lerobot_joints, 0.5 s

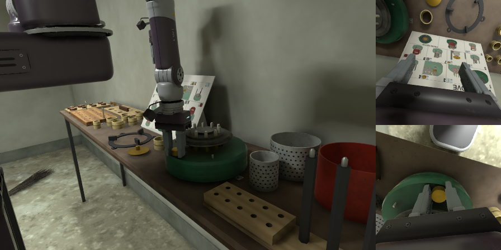R joints -24 28 75 71 -1 5 -1, 316 -73 80, -1 0 -100, -44 90 0, 31. L joints 7 39 -4 102 1 43 -8, 487 241 337, 0 -1 -100, 0 100 -1, 94. Torso joints 879. Base. Camera -36 -625 352, 57 77 -28, 80 -60 -6
{"right_j1.pos": -24.5, "right_j2.pos": 28.5, "right_j3.pos": 75.2, "right_j4.pos": 71.3, "right_j5.pos": -0.8, "right_j6.pos": 5.3, "right_j7.pos": -0.7, "right_grip.pos": 33, "left_j1.pos": 7.1, "left_j2.pos": 38.8, "left_j3.pos": -4.1, "left_j4.pos": 102.5, "left_j5.pos": 0.7, "left_j6.pos": 42.8, "left_j7.pos": -7.7, "left_grip.pos": 100, "t1.pos": 879.2, "forward.pos": 0.0, "left.pos": 0.0, "turn_left.pos": 0.0}

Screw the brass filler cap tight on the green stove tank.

{"right_j1.pos": -26.3, "right_j2.pos": 27.3, "right_j3.pos": 77.1, "right_j4.pos": 68.6, "right_j5.pos": -1.6, "right_j6.pos": 7.4, "right_j7.pos": 63.8, "right_grip.pos": 0, "left_j1.pos": 7.1, "left_j2.pos": 38.8, "left_j3.pos": -4.4, "left_j4.pos": 102.6, "left_j5.pos": 0.7, "left_j6.pos": 43.0, "left_j7.pos": -7.7, "left_grip.pos": 100, "t1.pos": 877.7, "forward.pos": -0.1, "left.pos": 0.0, "turn_left.pos": 0.0}
